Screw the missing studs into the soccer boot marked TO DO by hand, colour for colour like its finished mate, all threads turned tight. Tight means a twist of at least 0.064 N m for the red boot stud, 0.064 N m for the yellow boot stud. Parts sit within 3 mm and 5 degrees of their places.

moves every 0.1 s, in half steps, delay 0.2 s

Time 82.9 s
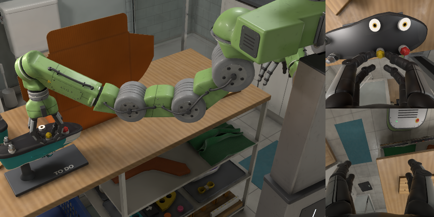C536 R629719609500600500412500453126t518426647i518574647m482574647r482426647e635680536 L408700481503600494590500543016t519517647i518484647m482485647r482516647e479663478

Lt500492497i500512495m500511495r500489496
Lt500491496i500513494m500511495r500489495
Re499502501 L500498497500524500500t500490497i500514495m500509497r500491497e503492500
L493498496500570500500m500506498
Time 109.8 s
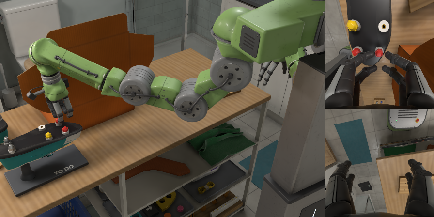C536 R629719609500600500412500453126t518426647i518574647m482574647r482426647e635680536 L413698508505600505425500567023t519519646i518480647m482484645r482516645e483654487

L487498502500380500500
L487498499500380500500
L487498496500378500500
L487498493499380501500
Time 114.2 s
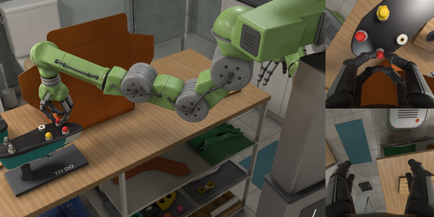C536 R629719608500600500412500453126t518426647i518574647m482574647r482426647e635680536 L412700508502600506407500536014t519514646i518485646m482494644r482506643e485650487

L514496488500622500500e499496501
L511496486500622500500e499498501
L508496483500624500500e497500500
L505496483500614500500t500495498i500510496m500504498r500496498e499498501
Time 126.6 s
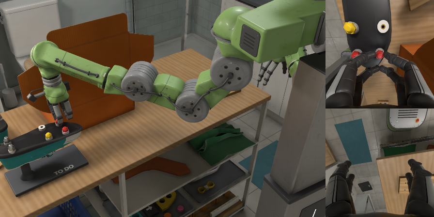C536 R629719608500600500412500453126t518426647i518574647m482574647r482426647e635680536 L414700506506600503453500588014t519514646i518484647m482494644r482506643e485650487

hold
hold
L507496501t500494497i500511495m500504498r500496498
Lt500498499i500504498m500501499r500499499
L507492501t500501500i500499500m500499500r500501500
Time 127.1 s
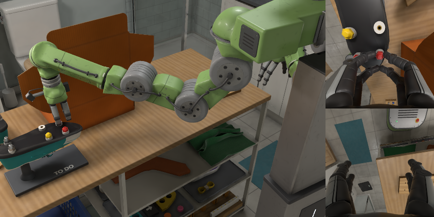C536 R629719609500600500412500453126t518426647i518574647m482574647r482426647e635680536 L414700506506600503457500590014t519514646i518484647m482494644r482506643e485649486

L506486503i500499500m500499500r500501500
L506478503t499501500i500498500m500498500r500502500
L508470500t500502500i500498500m500497500r500503500e501492501
L521460501500494503500t500504500i500497500m500493501r500507501e513498501
L540454507500490503500i500498500m500491502r500509502e528498502
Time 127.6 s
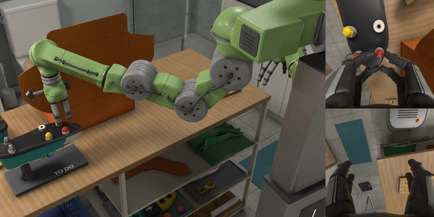C536 R629719609500600500412500453126t518426647i518574647m482574647r482426647e635680536 L414697507506600503457500590018t519516646i518482647m482492644r482508644e485648487

L570464522500482500500m500492502r500508502
L597484534500476500500m500494502r500506502
L610512547499472499500m500496501
L608532552499470499500t499500500r500502501
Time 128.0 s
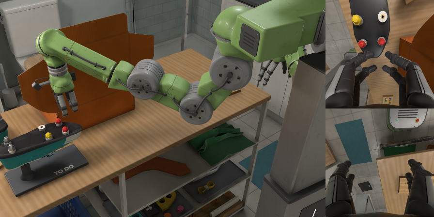C536 R629718608500600500412500453126t518426647i518574647m482574647r482426647e635680536 L424690509504600504449499586024t519520646i518480647m482483645r482517645e496650487

L599556553500468497500
L591574553500468497500r500501500
L583586552500468497500r500501500e564574503
L578590549500468497500
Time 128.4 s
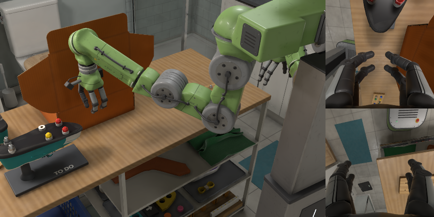C536 R629719609500600500412500453126t518426647i518574647m482574647r482426647e635680536 L445698520502600505432498573024t518520646i518480647m482481646r482519646e512663488

Re499500501 L578588549500468497500e555562500
L579584553500470500500
L584576557500470500500
L588564561501468499500
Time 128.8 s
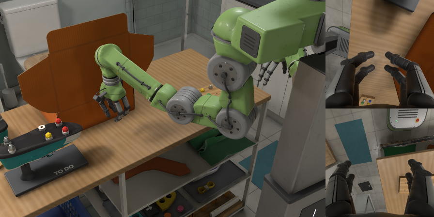C536 R629719609500600500412500453126t518426647i518574647m482574647r482426647e635680536 L461716531502600505417499556024t518520646i518480647m482480646r482520646e524677488

L591544567501468499500
L594528572499468499500
L595512577499468499500
L596502579501468499500
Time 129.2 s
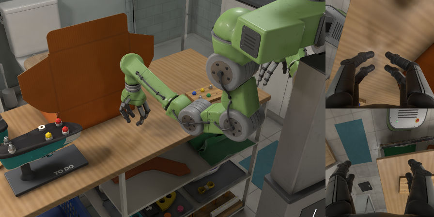C536 R629719609500600500412500453126t518426647i518574647m482574647r482426647e635680536 L479728544501600505407499536024t518520646i518480647m482480646r482520646e532686489

L593498582501470499500
L590496585501470499500
L587496588501468499500
L586496590501468499500e513490553
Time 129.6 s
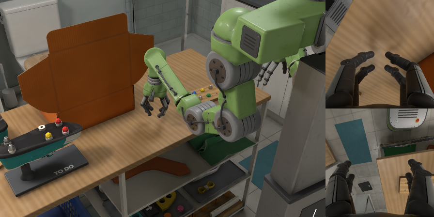C536 R629719609500600500412500453126t518426647i518574647m482574647r482426647e635680536 L499729561500600504401499515024t518520646i518480647m482480646r482520646e536689496

L586494590501468499500
L584490588501470499500
L583492590501468499500
L582492591501468499500
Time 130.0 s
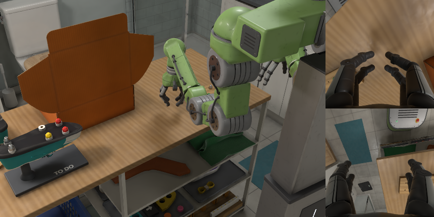C536 R629719609500600500412500453126t518426647i518574647m482574647r482426647e635680536 L517729580499600503400499492024t518520646i518480647m482480646r482520646e539687508

L580492593501468499500
L577492593501470499500
L569496590501470499500
L559498586501470499500
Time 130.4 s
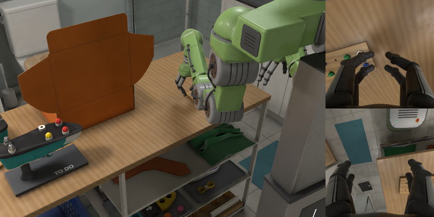C536 R629719609500600500412500453126t518426647i518574647m482574647r482426647e635680536 L534728599499600502405499470024t518520646i518480647m482480646r482520646e544682525

L543502574503474500500
L527508556503480500500
L512514531503486500500
L500514511504492498500
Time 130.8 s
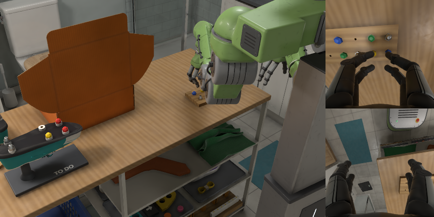C536 R629719609500600500412500453126t518426647i518574647m482574647r482426647e635680536 L546729616498600501412499452024t518520646i518480647m482480646r482520646e549673539

hold
L494502497
hold
hold
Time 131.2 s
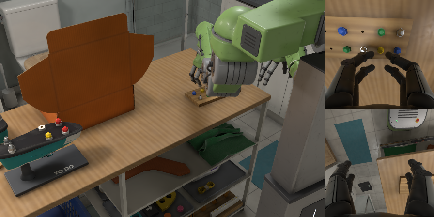C536 R629719609500600500412500453126t518426647i518574647m482574647r482426647e635680535 L547732618499600502415500448024t518520646i518480647m482480646r482520646e549672540

hold
hold
L496498496
L494496494
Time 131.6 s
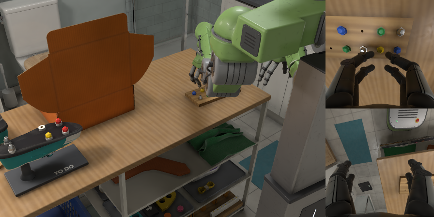C536 R629719609500600500412500453126t518426647i518574647m482574647r482426647e635680536 L547732619499600502415500448024t518520646i518480647m482480646r482520646e548672540

hold
hold
L498500496
hold
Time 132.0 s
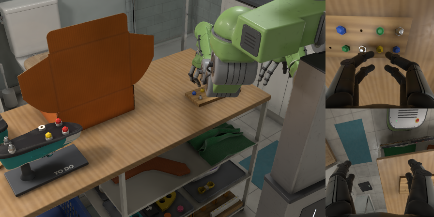C536 R629719609500600500412500453126t518426647i518574647m482574647r482426647e635680536 L546731618499600503415500448024t518520646i518480647m482480646r482520646e548672539

L500502497
L501516496
L503530494
L503532494
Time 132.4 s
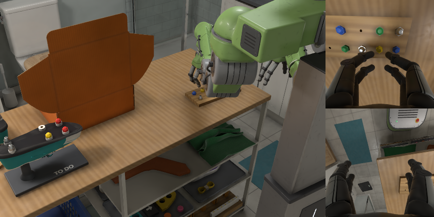C536 R629719609500600500412500453126t518426647i518574647m482574647r482426647e635680536 L546732619499600502415500448024t518520646i518480647m482480646r482520646e548673539

L500524497500500500500
L499516499
L498510496t500497500i500504500m500503500r500497500
L498504496t500495500i500505500m500504500r500495500
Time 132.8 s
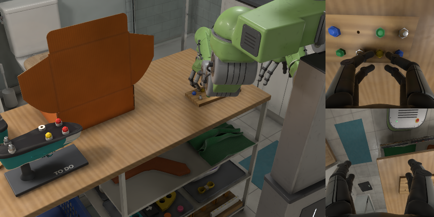C536 R629719609500600500412500453126t518426647i518574647m482574647r482426647e635680536 L547738618498600502415500448024t518520646i518480647m482480646r482520646e548674540

L498506496m500504500
Lt500496500i500505500m500504500r500495500
Lt500499500i500502500m500501500r500499500
Lt500496498i500506498m500505498r500495498
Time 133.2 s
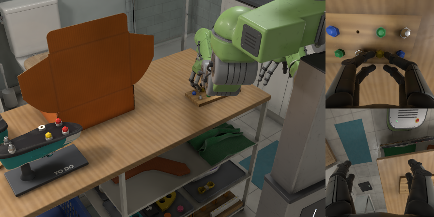C536 R629719609500600500412500453126t518426647i518574647m482574647r482426647e635680536 L547739618499600502415500448017t518516647i518483647m482484646r482516646e548673540

hold
Lt500495498i500507498m500505498r500495498
hold
hold
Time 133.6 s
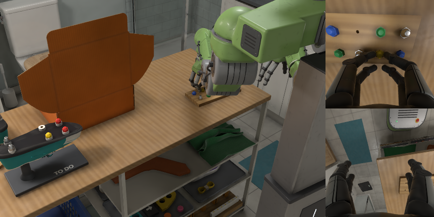C536 R629719609500600500412500453126t518426647i518574647m482574647r482426647e635680536 L547739618499600502415500448015t518515646i518484646m482488645r482511645e548673540

L497500494
L497494494
L498486496
L500478494500498500500
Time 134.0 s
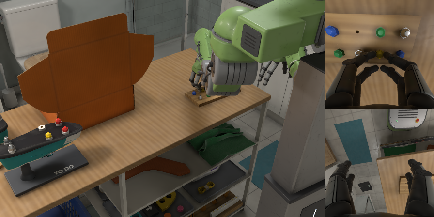C536 R629719609500600500412500453126t518426647i518574647m482574647r482426647e635680536 L547739618499600502415500448014t518515646i518484646m482490644r482509644e548674540

L495474485500492500500
L488474469500484500500
L472478446500474500500
L453484425500466500500
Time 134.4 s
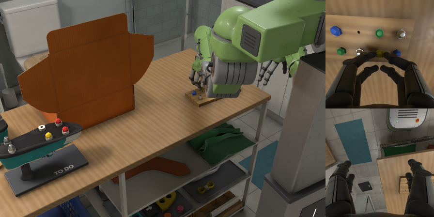C536 R629719609500600500412500453126t518426647i518574647m482574647r482426647e635680536 L546734616499600502418500443014t518515646i518484646m482490644r482509644e548676537

L434486407499460501500
L419484399497456500500
L411484396497454500500
L407486398497454500500
